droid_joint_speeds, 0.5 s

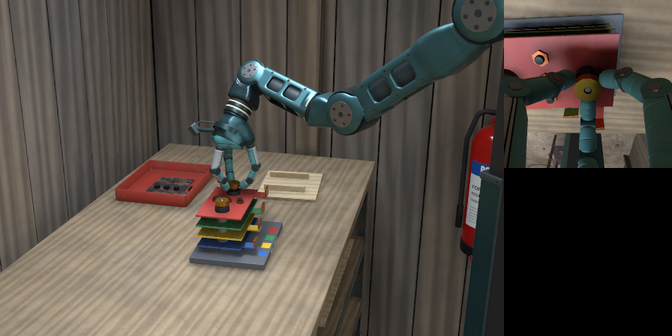R joints 70 44 59 40 -98 102, 327 -476 983, 0 -1 -100, -96 -28 0, 29, tips 0 -24 151, 20 11 152, -19 11 152. Torso joints 771. Base. Camera 1003 844 1555, -45 -82 -34, -88 48 0

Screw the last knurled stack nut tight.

[-0.06, -0.28, 0.56, -0.36, 0.51, 1.16, 0.94, 0.000, 0.015, -0.004, -0.017, -0.010, -0.008, 0.019, -0.010, -0.008, 0.000, 0.000, 0.000, 0.000]
